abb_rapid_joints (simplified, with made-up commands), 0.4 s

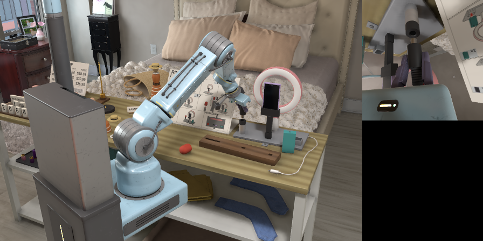R joints 10 51 35 90 -86 42 68, 714 93 136, 49 -9 -87, 19 98 0, 26. Torso joints 482. Base. Camera -589 -909 827, 62 66 -42, 72 -69 -2
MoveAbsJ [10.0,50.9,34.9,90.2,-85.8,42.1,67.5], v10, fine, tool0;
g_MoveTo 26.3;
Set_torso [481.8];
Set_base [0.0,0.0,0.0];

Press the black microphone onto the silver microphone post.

MoveAbsJ [10.1,51.4,34.7,90.4,-86.3,41.1,68.7], v10, fine, tool0;
g_MoveTo 0.0;
